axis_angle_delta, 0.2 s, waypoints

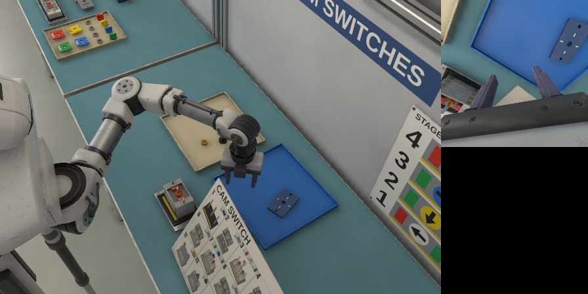R 705 7 105, -1 0 -100, 86 -51 -1, 64. Base. Camera 402 -658 1153, 22 60 -77, 94 -34 0

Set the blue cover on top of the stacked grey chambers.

position: 4.9 -2.1 -1.9; rotation: 0.00 -0.04 -1.00 12.0
